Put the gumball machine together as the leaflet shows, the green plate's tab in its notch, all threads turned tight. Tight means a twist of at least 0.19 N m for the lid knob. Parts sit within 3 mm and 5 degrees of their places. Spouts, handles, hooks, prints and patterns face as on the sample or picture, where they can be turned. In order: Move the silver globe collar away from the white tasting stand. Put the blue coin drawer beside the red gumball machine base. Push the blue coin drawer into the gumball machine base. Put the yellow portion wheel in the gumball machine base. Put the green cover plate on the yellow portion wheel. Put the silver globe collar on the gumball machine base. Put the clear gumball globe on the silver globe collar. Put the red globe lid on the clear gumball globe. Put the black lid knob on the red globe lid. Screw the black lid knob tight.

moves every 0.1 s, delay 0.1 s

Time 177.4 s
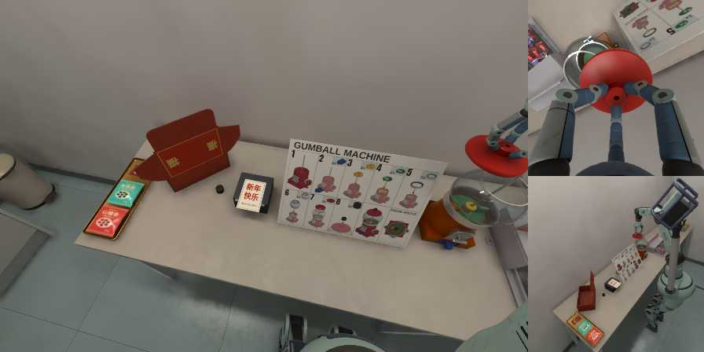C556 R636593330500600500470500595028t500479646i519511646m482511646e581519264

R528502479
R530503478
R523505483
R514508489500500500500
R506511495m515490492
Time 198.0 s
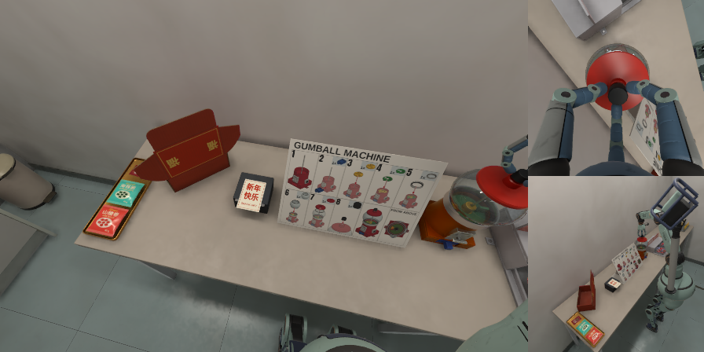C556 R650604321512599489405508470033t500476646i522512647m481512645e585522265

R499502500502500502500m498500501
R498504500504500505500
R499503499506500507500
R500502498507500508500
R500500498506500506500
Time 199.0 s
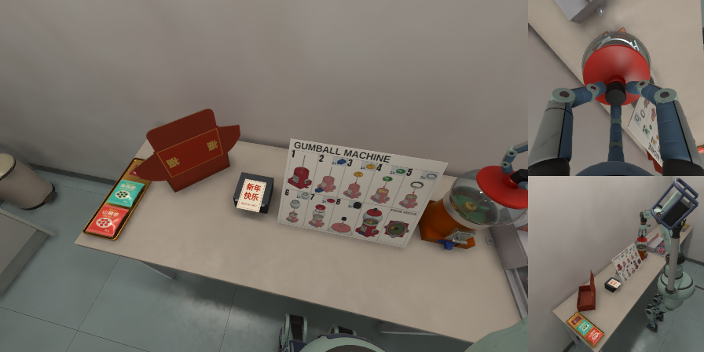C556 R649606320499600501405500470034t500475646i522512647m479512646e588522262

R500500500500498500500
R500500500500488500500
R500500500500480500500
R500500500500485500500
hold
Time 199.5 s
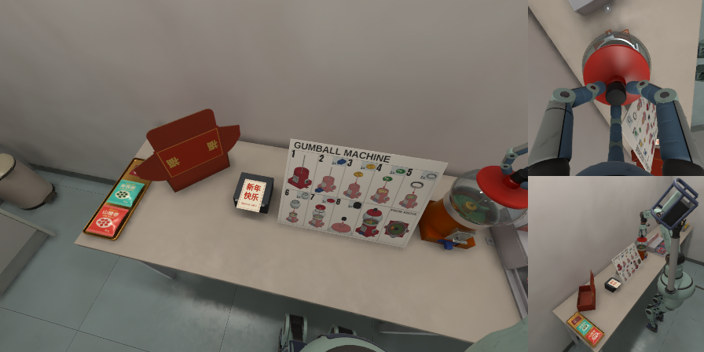C556 R649606320499600501412500453035t500474647i522512647m479512646e588522262

hold
R500500500500503500500t500506500i495498500m504498500
R500500500500510500500
R500500500499528500500t500506500i495498500m504498500
R500501500499545501500t500501499i500500499m504497500
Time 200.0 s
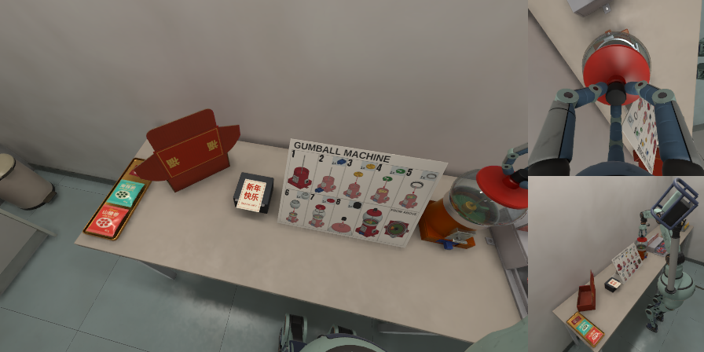C556 R649605320499600501407500462029t500478647i520511647m481511647e588522262

R500501500500552501500m504497500
R499500500500555501500m504497500
R499500500499554501500t500505498i495497498m503498498
R499500500499555501500t500512495i488493495m511495494
R499500499499554500500t500519492i481489491m518491489
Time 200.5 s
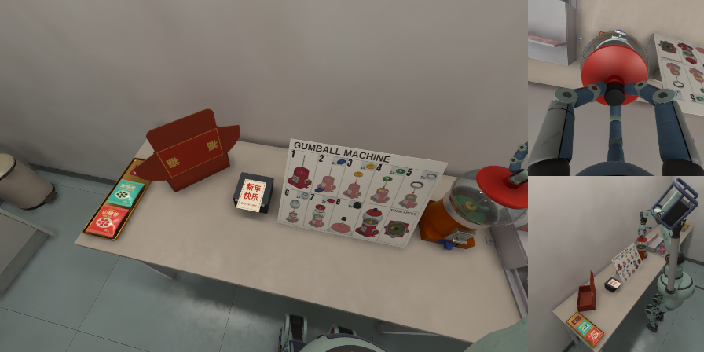C556 R649606320498600501418498557026t500477647i518511646m484508647e588522262

R499500499499555500500t500520491i481489490m520490488
R498500499500555501500i483489490m520489488
R498499500500555501500t500518492i484488491
R498499500500555501500
R497500500499555501500
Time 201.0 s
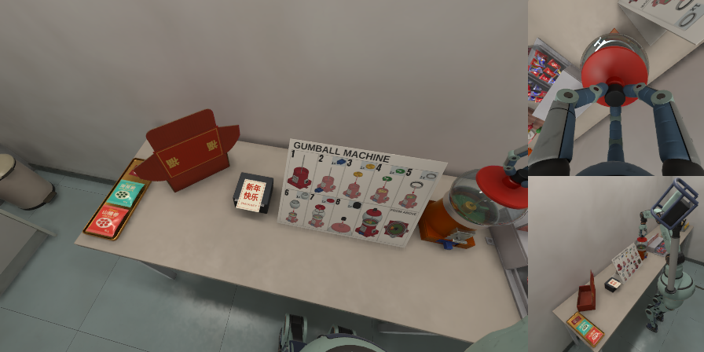C556 R649606320499600501507499600024t500479647i516511645m484509646e588522262

R497499500499555501500
R497499501500554501500i485486490
R497499501500554501500
R497499501500555501500
R497499501500555501500
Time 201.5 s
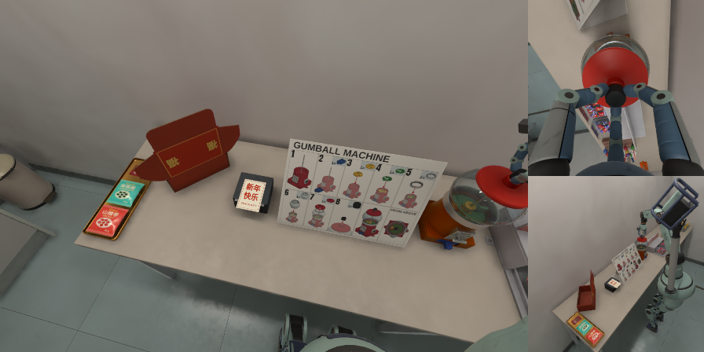C556 R649606320499600501589501545024t500480646i516511646m483509647e588522263

R497499501500554501500
R497499502499554501500
R497499502499554501500
R497499502500555500500t500515493i483485489
R498499502500555500500i483484489m521486487
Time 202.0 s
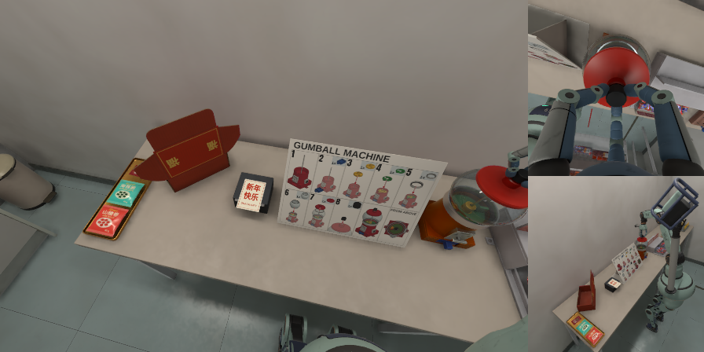C556 R649606320499600500585501447024t500481646i517512646m484511646e588522263

R498499502500555501500
R498499502500554501500
R498499503500555500500
R499499503500554500500
R499499502500554500500
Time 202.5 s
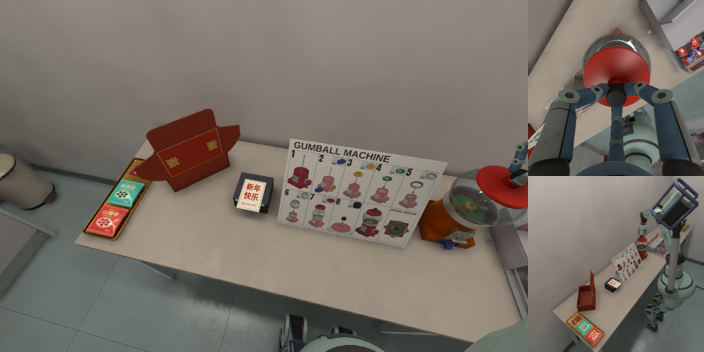C556 R649606320499600500498500400024t500480646i518511646m486510646e588522263

R499499502500551501500i481487489m518486488
R499499502500532500500
R500499502500511500500
hold
hold
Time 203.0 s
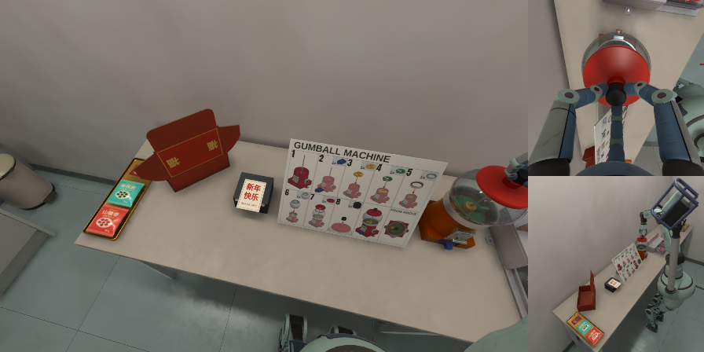C556 R649606320499600500442499419024t500479647i518510646m486510646e588522263

R500500501501498500500t500508497i490493495m509493495
R500500501501496500500t500499500i499500500m501500500
R500500501500494500500t500498500i502501500m498501500
R500500501500493500500t500496500i503502500m497502500
R500500500500489500500i503501500
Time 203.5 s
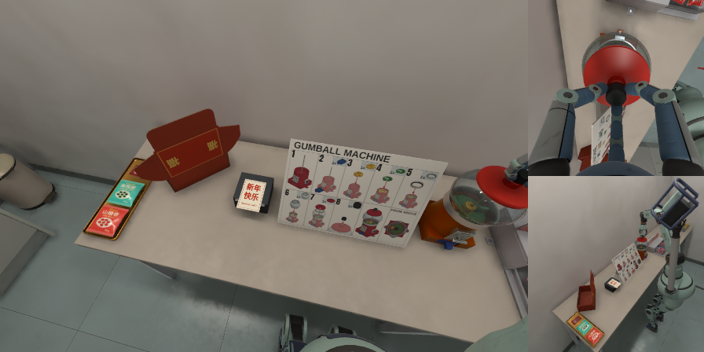C556 R649606320499600501447500415028t500477647i520512646m484511647e588522263

R500500500501483500500t500498500
R500500500501469500500i500499500m497502500
R500500500500454499500m496501500
R500500500500448499500i499500500
R500500500501447500500
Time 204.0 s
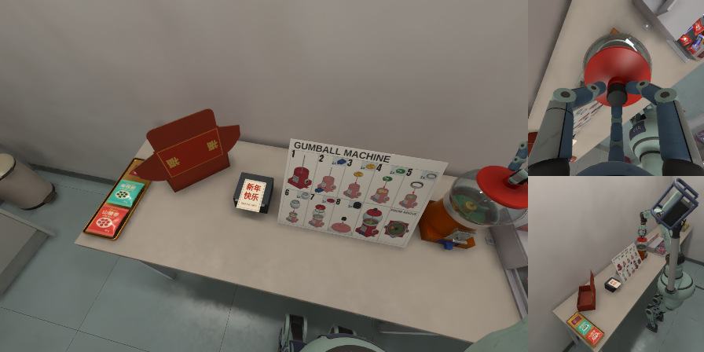C556 R649606320499600501501501400033t500475647i522512646m480513646e588522262

R500500500501446500500
R500500500500448499500
R500500500500447499500
R500500500501447500500
R500500500501447500500
